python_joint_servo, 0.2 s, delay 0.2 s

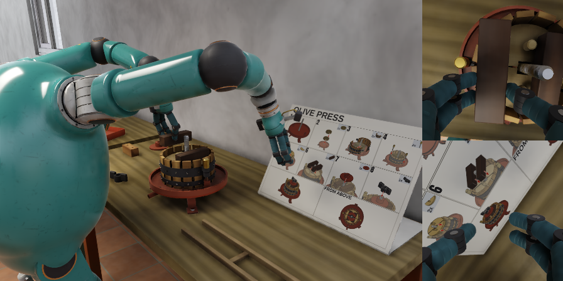R joints 84 103 -85 109 -101 61 12, 460 -504 974, 35 -20 -91, -89 -37 -26, 37, tips 0 -28 145, 12 26 147, -12 27 147. L joints 115 18 -80 100 -92 82 5, 358 -131 1002, 25 -4 -97, -19 -98 -1, 27, tips 0 21 145, 12 -23 146, -12 -23 146. Torso joints 477. Base. Camera -457 -962 1338, 74 60 -30, 62 -78 -3
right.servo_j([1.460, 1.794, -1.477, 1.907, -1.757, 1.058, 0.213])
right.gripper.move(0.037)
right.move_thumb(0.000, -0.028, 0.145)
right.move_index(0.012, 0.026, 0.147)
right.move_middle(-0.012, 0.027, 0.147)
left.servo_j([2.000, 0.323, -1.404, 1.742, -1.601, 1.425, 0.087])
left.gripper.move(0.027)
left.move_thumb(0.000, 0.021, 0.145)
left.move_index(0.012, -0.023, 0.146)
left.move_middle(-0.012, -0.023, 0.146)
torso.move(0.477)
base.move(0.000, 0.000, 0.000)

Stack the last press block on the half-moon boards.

right.servo_j([1.460, 1.794, -1.477, 1.907, -1.757, 1.057, 0.212])
right.move_thumb(0.000, -0.027, 0.146)
right.move_index(0.012, 0.025, 0.147)
left.servo_j([2.004, 0.288, -1.402, 1.703, -1.616, 1.410, 0.047])
left.gripper.move(0.012)
left.move_thumb(0.000, -0.011, 0.128)
left.move_index(0.012, 0.003, 0.136)
left.move_middle(-0.012, 0.003, 0.136)
